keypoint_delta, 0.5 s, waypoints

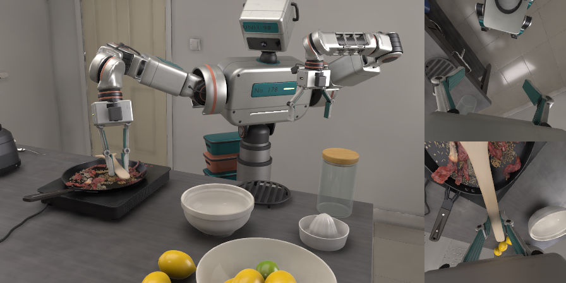R -246 391 1008, 12 96 -26, 91 0 42, 24. L 352 339 1382, 0 100 0, 92 0 40, 144. Camera 1387, 1 29 96, 100 -2 0

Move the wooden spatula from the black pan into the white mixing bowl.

R513498496524500509480500490
